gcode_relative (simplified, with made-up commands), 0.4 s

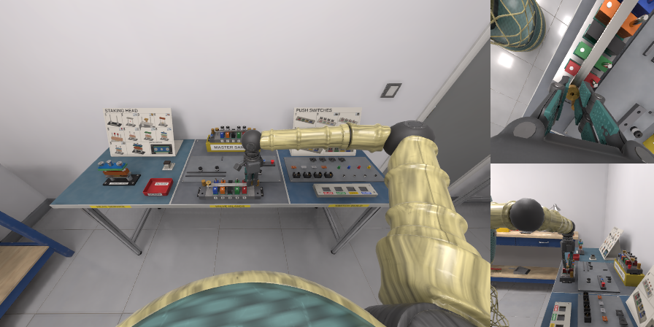R 652 -132 86, 1 0 -100, 100 9 1, 20. Head -10 42. Camera 132 -15 676, 73 -13 -67, -17 -99 0

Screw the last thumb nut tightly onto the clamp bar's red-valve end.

G91 G1 X-0.1 Y0.0 Z-0.3 A1.0 B0.0 C-44.4 S10.6
